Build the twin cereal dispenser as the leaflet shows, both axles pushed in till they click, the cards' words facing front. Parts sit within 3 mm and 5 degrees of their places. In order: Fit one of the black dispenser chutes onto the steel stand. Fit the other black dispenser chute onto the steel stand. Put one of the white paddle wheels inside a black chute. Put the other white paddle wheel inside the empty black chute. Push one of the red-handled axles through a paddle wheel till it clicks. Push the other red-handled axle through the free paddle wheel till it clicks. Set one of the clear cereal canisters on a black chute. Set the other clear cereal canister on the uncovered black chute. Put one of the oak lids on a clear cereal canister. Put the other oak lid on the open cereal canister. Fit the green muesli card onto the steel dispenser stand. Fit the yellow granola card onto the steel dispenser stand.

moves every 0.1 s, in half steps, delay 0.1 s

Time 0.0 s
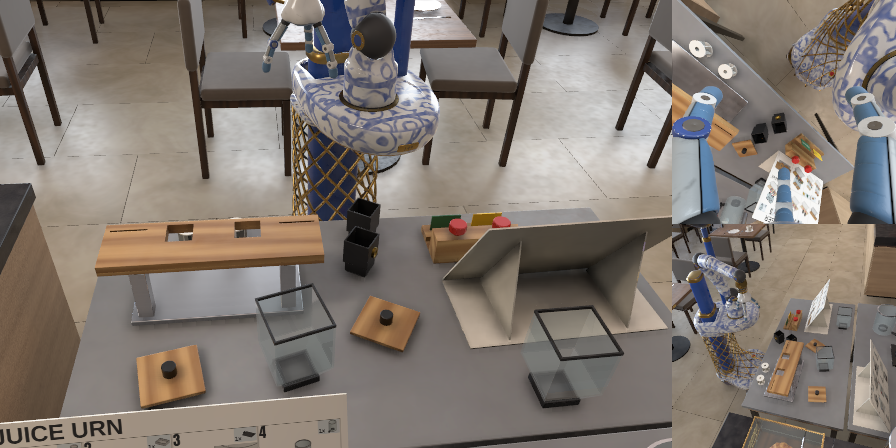C538 R482628554500600501592500538142t500418647i571541647m429541647e497556633

hold
R505506496t500506500i495497500m505497500
R512516489500504500500t500512500i490494500m510494500
R525534475500508500500t500511500i490494500m510494500
R539554463500510500500t500509499i491495499m509495499
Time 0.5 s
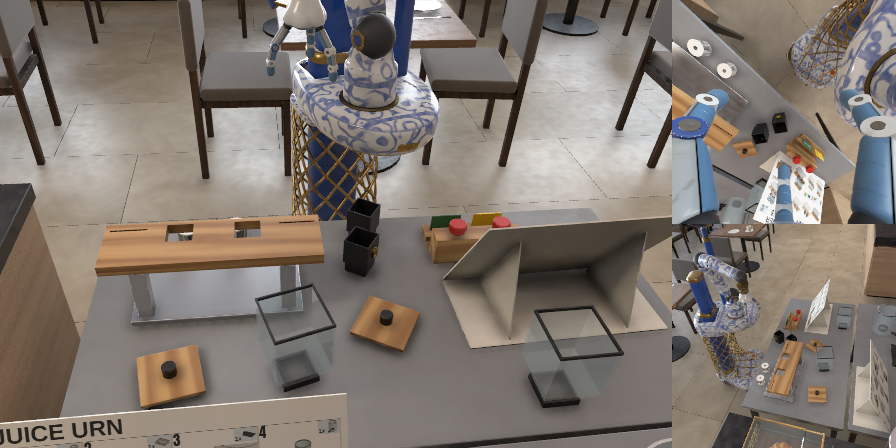C538 R485631551500600501593500536126t500429647i562535647m438535647e499555630

R554572451500514500500t500506500i491495500m509495500
R564586443498516499500t500505500i490495500m510495500
R569594439498518499500t500506500i490494500m510494500
R569594439498518499500t500507500i492495500m508495500
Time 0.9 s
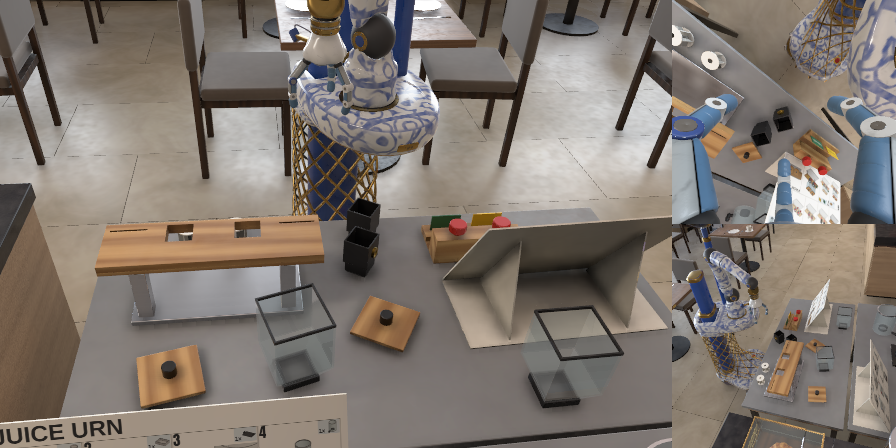C538 R495646542500600502596500527107t500435647i552530647m448530647e507551617

R568592436497518501500t500508500i496498500m504498500e652512371
R566594435494518501500t500508500i497498500m503498500e626532381
R562600439496518500500t500499500i495497500m505497500
R561602444497516498500t500511500i479488497m521488497
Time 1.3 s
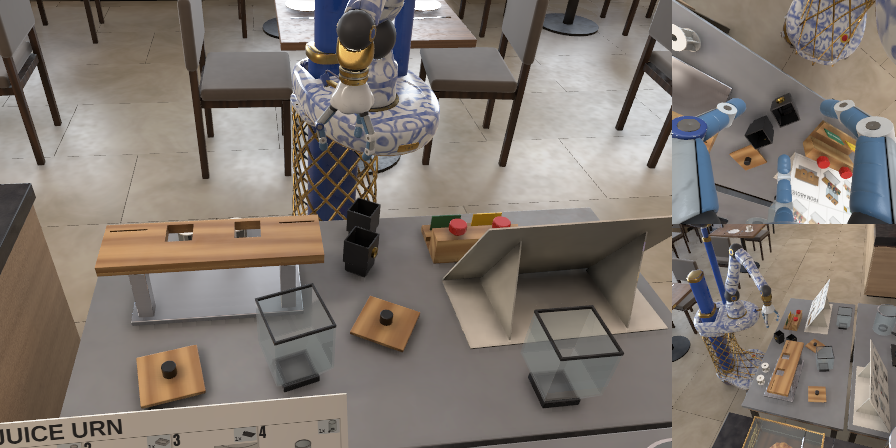C538 R511669527499600501599501512090t500444647i545526647m455526647e541556584

R547602459497512498500t500502500i500500499m500500499
R527600476497508498500t500504500i500500499m500500499
R510582492t500498500i510506501m490506501e513540442
R504554498e506526464
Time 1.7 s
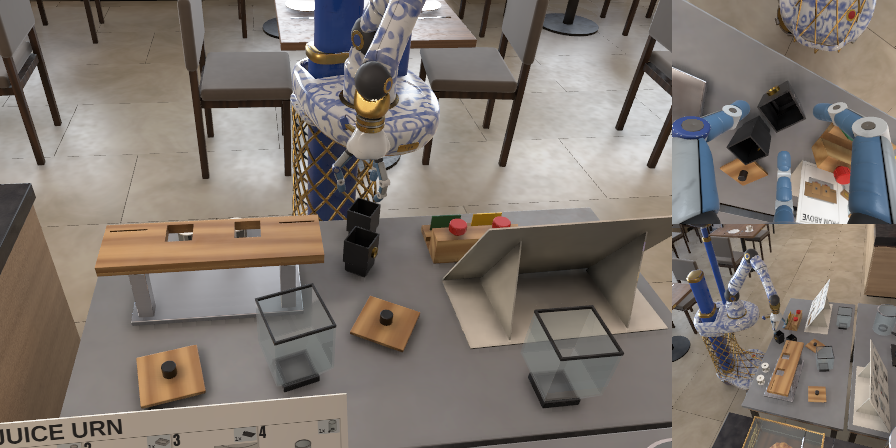C538 R518687521500600501600500506080t500448647i540523646m460523646e547564570

R502528501e499512483
R500510500i502501500m498501500e497504493
R500502500500500500500e497500498
hold
